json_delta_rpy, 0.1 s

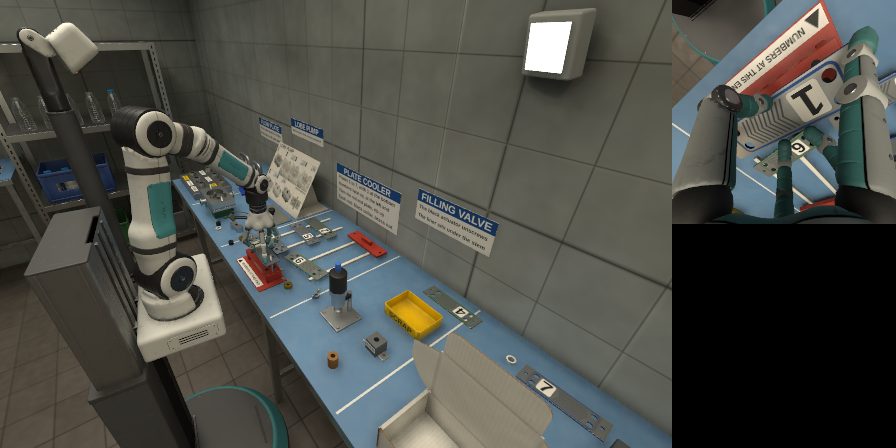R 363 220 106, -3 -1 -100, 99 14 -3, 50, tips 0 -33 146, 96 -32 142, 18 27 145, -18 27 146, -100 -33 140. Base. Camera 153 -788 786, 39 77 -51, 89 -46 0

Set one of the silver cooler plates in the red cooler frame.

{"arm": {"position": {"x": -0.1, "y": 0.1, "z": -7.2}, "grip": 0.22}}
